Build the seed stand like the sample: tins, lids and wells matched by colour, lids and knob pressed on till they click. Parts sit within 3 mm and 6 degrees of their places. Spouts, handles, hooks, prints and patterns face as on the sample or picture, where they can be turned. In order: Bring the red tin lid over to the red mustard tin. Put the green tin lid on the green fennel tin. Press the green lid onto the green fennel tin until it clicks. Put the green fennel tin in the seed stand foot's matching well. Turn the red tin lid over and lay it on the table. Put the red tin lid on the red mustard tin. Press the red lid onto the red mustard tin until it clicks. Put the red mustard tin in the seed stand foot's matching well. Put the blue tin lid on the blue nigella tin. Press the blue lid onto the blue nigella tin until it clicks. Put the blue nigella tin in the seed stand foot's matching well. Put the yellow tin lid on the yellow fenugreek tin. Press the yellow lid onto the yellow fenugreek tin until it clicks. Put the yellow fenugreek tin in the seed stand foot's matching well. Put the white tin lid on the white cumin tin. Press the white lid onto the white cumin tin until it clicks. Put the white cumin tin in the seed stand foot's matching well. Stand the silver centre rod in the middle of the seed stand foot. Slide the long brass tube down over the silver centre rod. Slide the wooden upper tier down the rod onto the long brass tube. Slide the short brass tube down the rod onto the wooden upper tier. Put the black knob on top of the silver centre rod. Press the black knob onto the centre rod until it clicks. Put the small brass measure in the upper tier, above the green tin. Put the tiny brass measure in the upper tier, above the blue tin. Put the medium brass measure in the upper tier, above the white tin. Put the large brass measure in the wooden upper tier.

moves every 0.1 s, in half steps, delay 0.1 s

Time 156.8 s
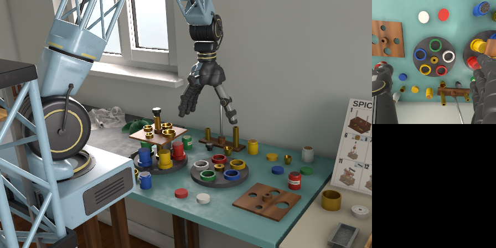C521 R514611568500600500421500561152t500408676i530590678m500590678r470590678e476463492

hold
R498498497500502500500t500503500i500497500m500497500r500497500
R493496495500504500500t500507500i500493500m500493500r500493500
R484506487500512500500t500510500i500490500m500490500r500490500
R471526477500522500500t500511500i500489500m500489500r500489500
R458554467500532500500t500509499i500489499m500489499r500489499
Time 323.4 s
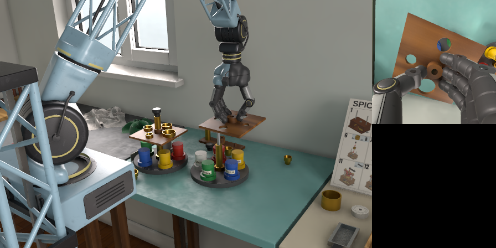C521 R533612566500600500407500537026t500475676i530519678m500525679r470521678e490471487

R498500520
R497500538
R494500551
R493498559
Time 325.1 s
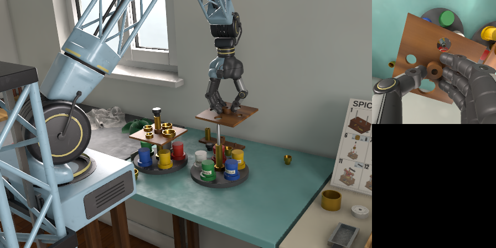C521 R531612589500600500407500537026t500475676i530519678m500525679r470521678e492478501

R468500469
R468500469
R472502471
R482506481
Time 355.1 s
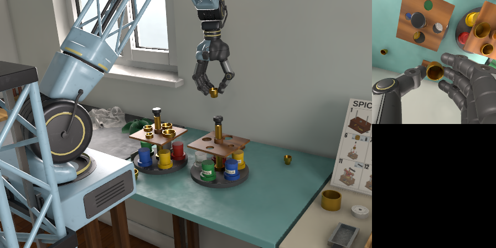C521 R520598604501600501408501539029t500475676i530521677m500528679r470521677e487479508

R466474399498516501500
R480502401498514501500
R492524407497514502500
R501554420497510502500
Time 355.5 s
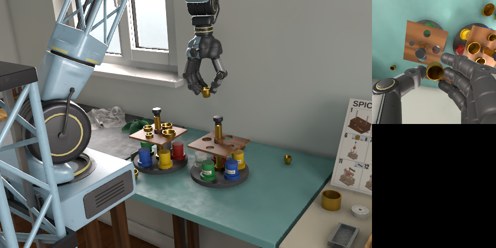C521 R513594584501600501412501548029t500475676i530521677m500528679r470521677e477465494

R505576435498508501500
R507600454500506500500
R505614471500504500500
R503614485
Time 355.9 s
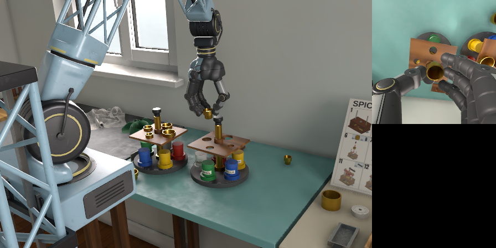C521 R514611572500600500415500553029t500475676i530521677m500528679r470521677e478465491

R501600494
R498572497500500500500
R499546498
R500520500
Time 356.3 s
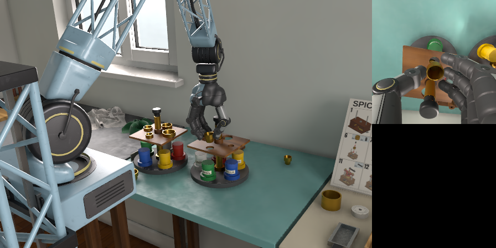C521 R514630571500600500415500553029t500475676i530521677m500528679r470521677e487473499

hold
R500498500
hold
hold
R500502500
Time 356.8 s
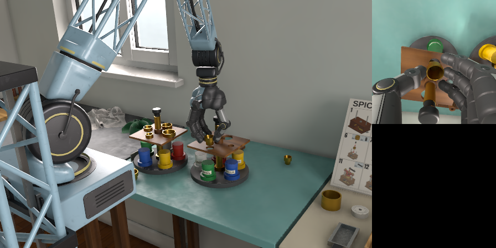C521 R514632571500600500415500553029t500475676i530521677m500528679r470521677e487475501

R500504500
R500508500
R500510500
R499512498
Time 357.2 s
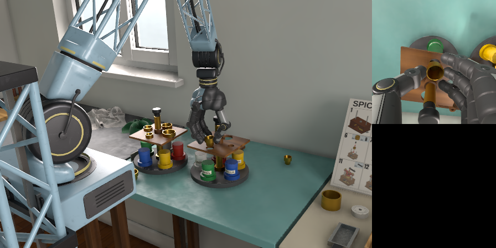C521 R514633571500600500415500553029t500475676i530521677m500528679r470521677e488475501

R499514498
R500514500
R500512500
hold
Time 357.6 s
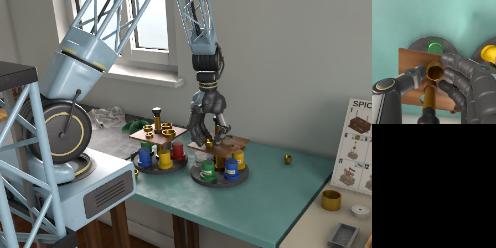C521 R514636571500600500415500553029t500475676i530521677m500528679r470521677e489476502

R500502500
hold
hold
R502502499t500503499m500494498
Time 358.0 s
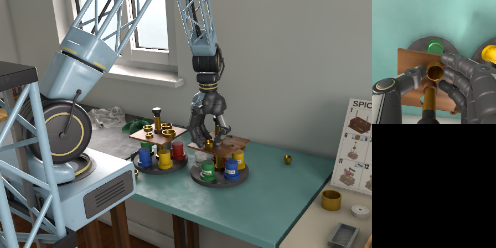C521 R514636571500600500415500553029t500475676i530521677m500528679r470521677e489477503

R500506497t500501500m500499500
R500508500t500499500i500501500m500501500r500501500
Rt500499500
R500502500t500499500i500502500m500501500r500502500
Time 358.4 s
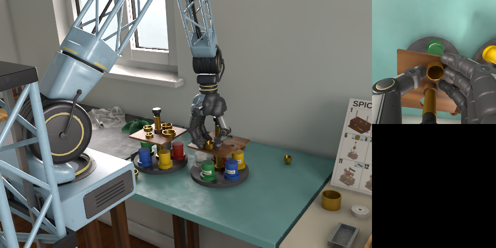C521 R515637571500600500415500553032t500474676i530521677m500529680r470521677e490477503

Rt500498500i500502500r500502500
Rt500494499i500506500m500505499r500506500
R500498500t500491500i500510501m500507499r500510501
R500486500t500490500i500512501m500509499r500512501
